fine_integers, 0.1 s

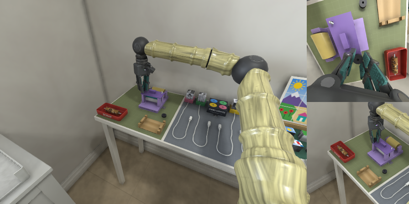R 795 -282 125, 0 0 -100, -15 99 0, 23. Base. Head -25 34. Camera 131 -38 496, 75 -35 -56, -42 -91 0
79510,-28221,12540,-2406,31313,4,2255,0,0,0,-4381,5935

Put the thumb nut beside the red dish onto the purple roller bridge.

79576,-28185,12297,-2414,31328,12,37,1,0,0,-4365,5943
